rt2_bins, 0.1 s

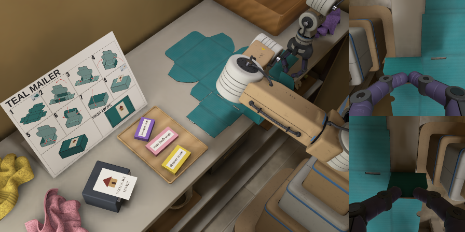R 355 -113 76, -1 12 -99, -100 1 1, 15, tips 0 -16 145, 0 16 146. L 361 110 73, 0 -12 -99, 100 0 0, 0, tips 0 10 144, 0 -6 143. Base. Camera 6 889 1150, 39 -43 -81, -73 -69 1

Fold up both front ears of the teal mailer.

0 128 134 125 138 129 128 222 128 128 128 128 128 128 128 122 124 117 128 128 242 128 128 128 128 126 129 128 128 128
